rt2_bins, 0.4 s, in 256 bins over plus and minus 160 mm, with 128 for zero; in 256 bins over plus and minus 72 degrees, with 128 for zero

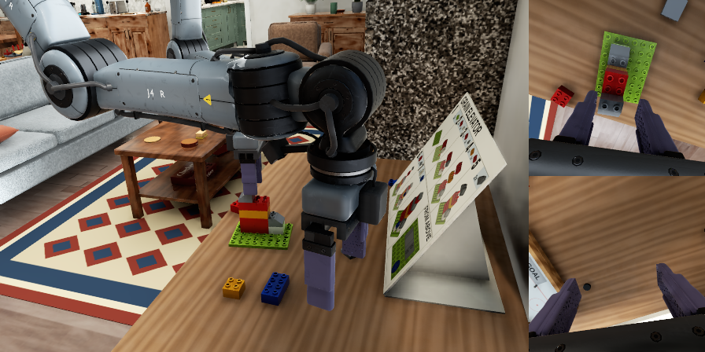R 600 -240 958, 0 0 -100, 0 100 0, 94. L 291 64 876, 0 0 -100, 36 -93 0, 48. Base. Camera 743 -628 1266, -48 78 -41, 86 50 -5

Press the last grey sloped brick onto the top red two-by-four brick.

0 128 128 128 128 128 128 0 208 135 113 128 128 159 124 128 128 128
